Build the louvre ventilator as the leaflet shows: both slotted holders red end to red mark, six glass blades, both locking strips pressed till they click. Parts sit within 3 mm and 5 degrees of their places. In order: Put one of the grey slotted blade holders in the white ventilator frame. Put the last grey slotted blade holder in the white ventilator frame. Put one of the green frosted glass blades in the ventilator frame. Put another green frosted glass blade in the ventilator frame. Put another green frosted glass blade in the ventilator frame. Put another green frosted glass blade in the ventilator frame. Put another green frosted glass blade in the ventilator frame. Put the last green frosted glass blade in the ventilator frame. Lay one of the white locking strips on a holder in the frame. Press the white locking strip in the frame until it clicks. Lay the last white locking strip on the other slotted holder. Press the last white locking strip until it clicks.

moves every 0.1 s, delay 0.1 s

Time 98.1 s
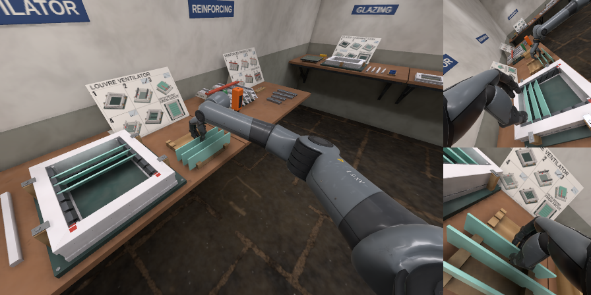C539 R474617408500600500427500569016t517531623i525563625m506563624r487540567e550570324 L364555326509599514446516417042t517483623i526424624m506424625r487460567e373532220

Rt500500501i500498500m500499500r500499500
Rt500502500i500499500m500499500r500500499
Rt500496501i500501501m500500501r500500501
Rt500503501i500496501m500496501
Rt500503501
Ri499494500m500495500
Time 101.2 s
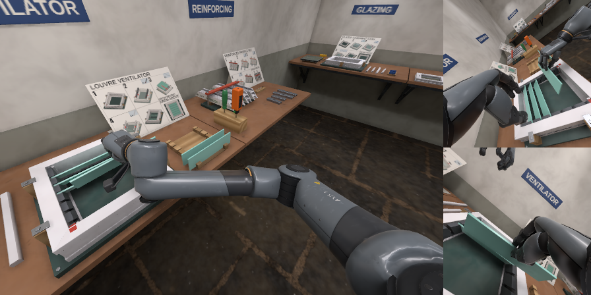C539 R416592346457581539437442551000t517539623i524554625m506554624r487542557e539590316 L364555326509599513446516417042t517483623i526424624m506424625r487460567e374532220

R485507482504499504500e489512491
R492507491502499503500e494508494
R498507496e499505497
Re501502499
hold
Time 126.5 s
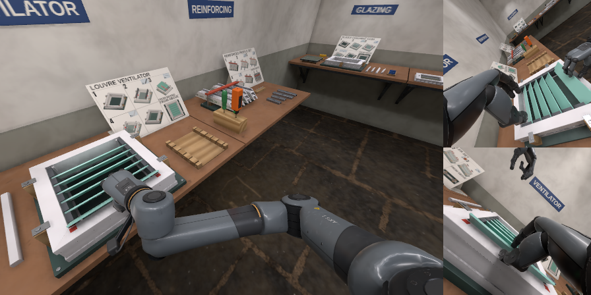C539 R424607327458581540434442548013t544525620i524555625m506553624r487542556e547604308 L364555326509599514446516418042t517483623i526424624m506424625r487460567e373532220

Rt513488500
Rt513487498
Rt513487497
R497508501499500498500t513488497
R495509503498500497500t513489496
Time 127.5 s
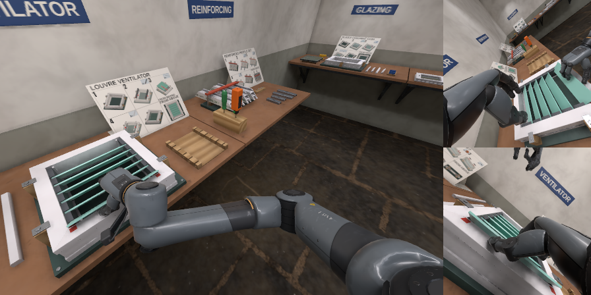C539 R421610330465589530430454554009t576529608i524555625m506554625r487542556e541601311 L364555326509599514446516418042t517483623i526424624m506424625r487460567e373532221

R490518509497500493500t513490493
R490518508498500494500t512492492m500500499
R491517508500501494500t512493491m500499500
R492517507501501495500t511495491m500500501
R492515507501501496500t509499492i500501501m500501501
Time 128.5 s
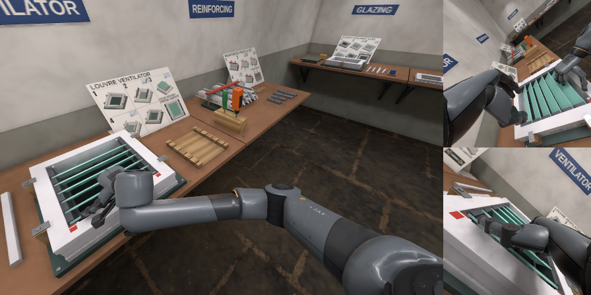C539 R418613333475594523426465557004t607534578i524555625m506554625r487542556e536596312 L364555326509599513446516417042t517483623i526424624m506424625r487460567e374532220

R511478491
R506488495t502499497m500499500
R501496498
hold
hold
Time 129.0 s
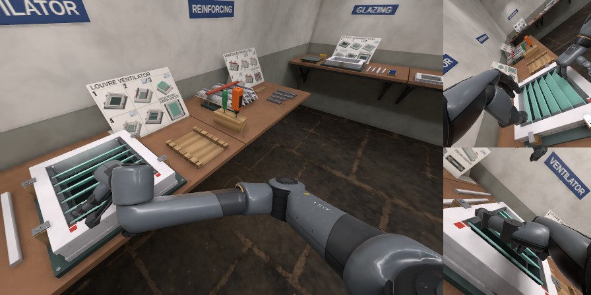C539 R420606331475594524426465557004t612533570i524555625m506553625r487542556e537594314 L364555326509599514446516417042t517483623i526424624m506424625r487460567e374532220

R501496500500499499500t493495513i501512501m500514501r500499507
R502490499500498499500t472486535i502521500m500518500
R506483498499496499500t445483546i502521500
R510476498499494498500t422490539i501511499m500513499r500500505
R514470498499491497500t434498520m500508500
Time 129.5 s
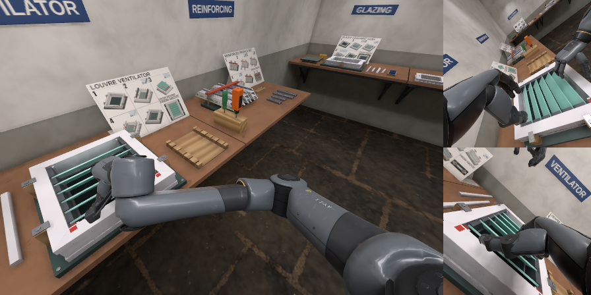C539 R423599330475594522422467553042t560515618i526576625m506571624r487541564e539591316 L364555326509599514446516417042t517483623i526424624m506424625r487460567e374532220

R517468497498488497500t460502506
R517469497498487496500
R514473497498489496500t493501500
R510480498498492497500
R507488499499495498500
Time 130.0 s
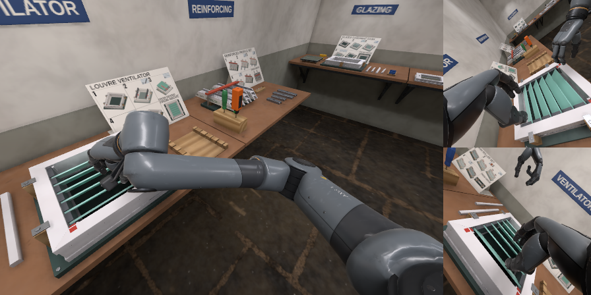C539 R430584328477596514411474537042t518517624i526575625m506576625r487541566e544582320 L364555326509599514446516417042t517483623i526424624m506424625r487460567e373532220

hold
R501498500500499500500
R500500500
hold
hold
hold
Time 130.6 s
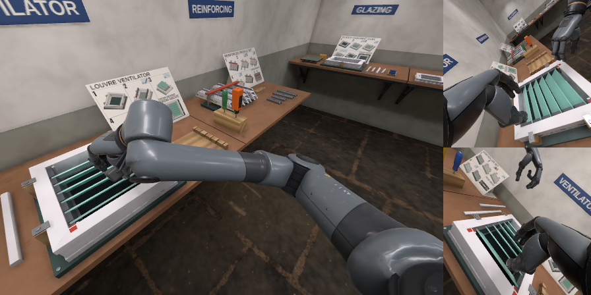C539 R431583328478597513410475534042t517518624i526575625m506576625r487541566e545581321 L364555326509599514446516417042t517483623i526424624m506424625r487460567e373532220

B502500503
B507500513
B515500527
R498501501 L498501500 B523501538
R497501501 B530501546
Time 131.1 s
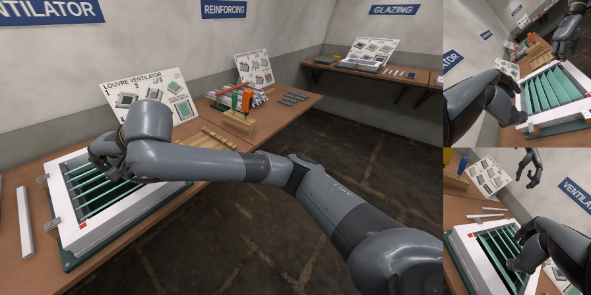C539 R431583328477597513410474534042t517518624i526575625m506576625r487541566e546581319 L364555326509599514446516417042t517483623i526424624m506424625r487460567e373532222

L498502501 B535501551
B538501558
R500500500 L500500500 B540501565
Re501497501 B541502568
B540502568
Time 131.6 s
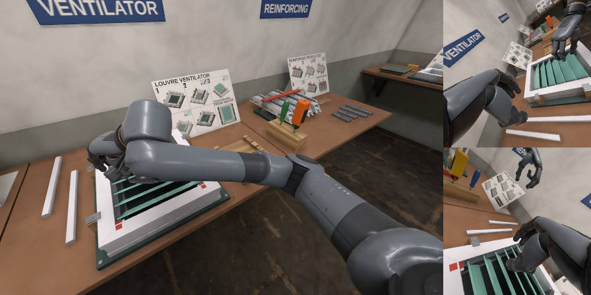C539 R431583328478597513410474535042t517518624i526575625m506576625r487541566e547581317 L363555326509599513446516417042t517483623i526424624m506424625r487460567e374532221

B536501563
B532501554
B526500545
B519500534
L501499499 B511500521
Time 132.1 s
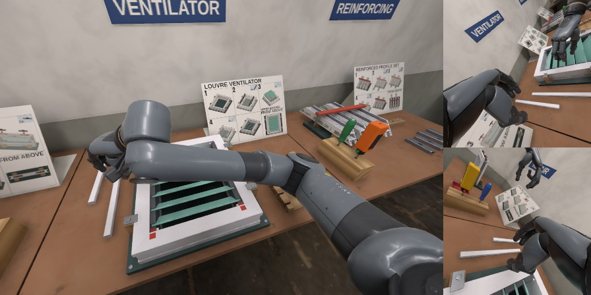C539 R431583328478597513410475535042t517518624i526575625m506576625r487541566e545581321 L363556326509599513446516417042t517483623i526424624m506424625r487460567e374532219

R502499499 L502499499
L503498500
hold
hold
hold
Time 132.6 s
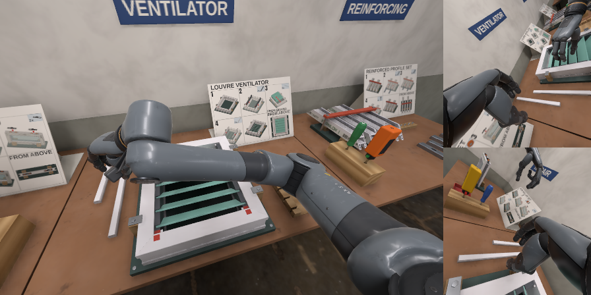C539 R431583328478597513410474535042t517518624i526575625m506576625r487541566e544581321 L364555326509599514446516418042t517483623i526424624m506424625r487460567e373532220

R497503502500498499500 B500500500
R495506503500496499500
R491511507500492498500
R486517510499488496500
R482521512499485495500
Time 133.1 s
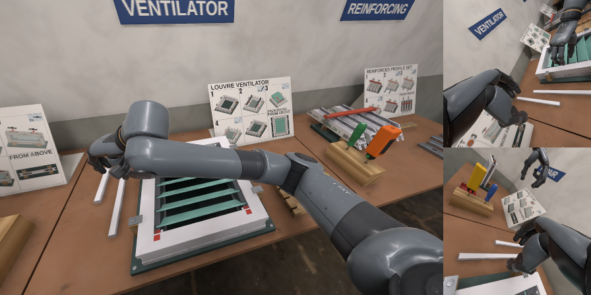C539 R428587330480597511406477526042t517518624i526575625m506576625r487541566e544580321 L364555326509599514446516417042t517483623i526424624m506424625r487460567e373532220

R480524514500484495500
R479525515500483495500
R479526515500483494500
R479529514500483494500
R480532514500484495500
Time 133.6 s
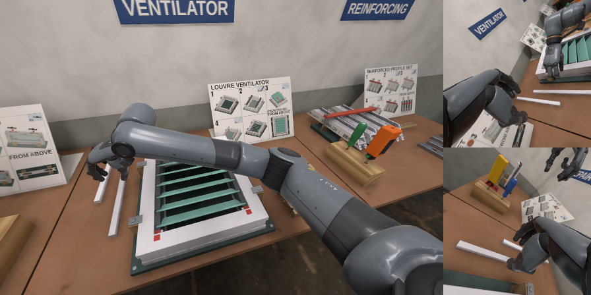C539 R416603339489599503401490492042t517518624i526575625m506576625r487541566e529575320 L364555326509599514446516417042t517483623i526424624m506424625r487460567e373532220

R482534513501485495500
R484535511501487496500
R489531508501491497500
R494525505501494498500
R497515503
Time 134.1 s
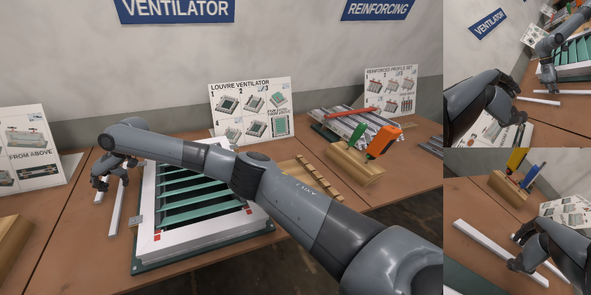C539 R409619343496600502404496472042t517518624i526575625m506576625r487541566e515574315 L364555326509599514446516417042t517483623i526424624m506424625r487460567e374532220

R499508501
R500504500
hold
hold
hold
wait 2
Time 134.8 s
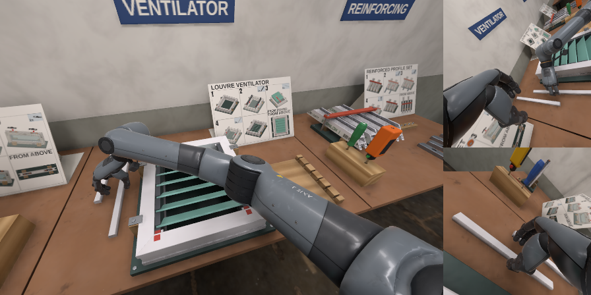C539 R409622344496600502405497471042t517518624i526575625m506576625r487541566e512574313 L364555326509599514446516417042t517483623i526424624m506424625r487460567e374532220

R500503503t500503500i500497500m500497500
R499507506501501500500t500505500i500495500m500495500
R498511504m500495500e497498498
R499514502500501500500t500507499m500497499r500500499e498496500
R500514501t500501500m500499500r500499500e499498500
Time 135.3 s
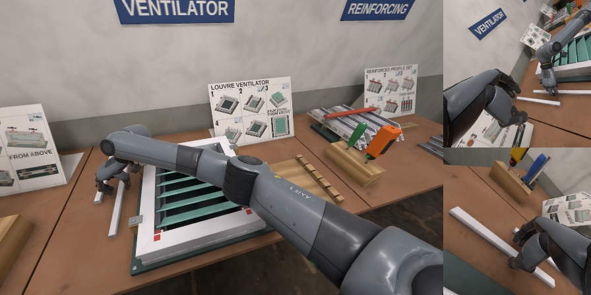C539 R408627345496600503404497472032t517523624i526571625m506571624r487541566e510573312 L364555326509599514446516417042t517483623i526424624m506424625r487460567e374532220

R501512500t500505499i500497499m500497499
R500506499t500499500i500499500m500500501
Ri500501500
Rt500498501
Rt500498501i500501500
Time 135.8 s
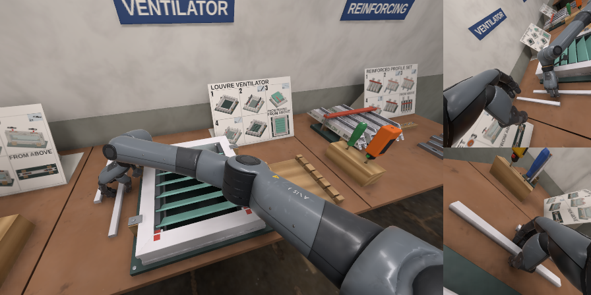C539 R408630346496600503404497472030t517524623i526571624m506571625r487540566e510574312 L364555326509599514446516418042t517483623i526424624m506424625r487460567e373532220

Rt500501500i500498500m500496499
Rt500505500i500496500m500494499
Ri500496500
Ri500496500m500496500
R500502500t500505500i500496500m500496500
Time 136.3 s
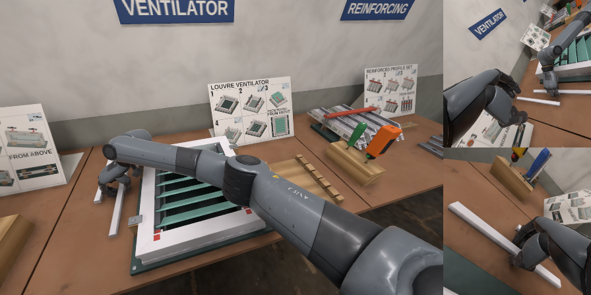C539 R408629346496600503404497472023t517526624i525567624m506565624r487540566e510574312 L364555326509599514446516417042t517483623i526424624m506424625r487460567e373532220

Rt500505500i500496500m500496500
Rt500506500i500496500m500501500
Rt500501499i500496500m500501500
Rt501508498i500498499m500497499
Rt502519494i499492497m500491497r500501498
Rt503530489i499488495m500486494r500500497
Rt504532487i499486495m500486494
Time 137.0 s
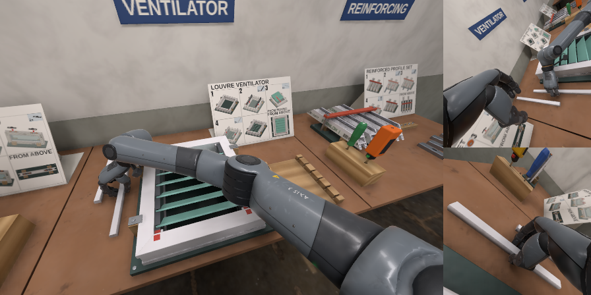C539 R408630346496600503404497472018t517528624i525563624m506563624r487540566e510574312 L364555326509599514446516417042t517483623i526424624m506424625r487460567e373532220

R500501500r500500497
R500497500m500486494r500500497
R501490500t504530488i499486495r500500497
R506479501r500500497
R513470503e518488514
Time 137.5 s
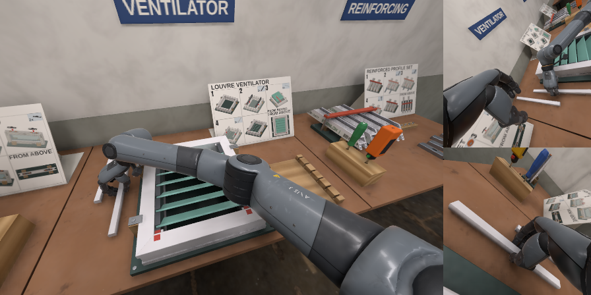C539 R409627345496600503404497472016t516530623i525563624m506563624r487540561e512572314 L364555326509599513446516417042t517483623i526424624m506424625r487460567e374532220

R521463504r500501497
R527460506
R532460507
R535461508r500501499
R539468509499500499500
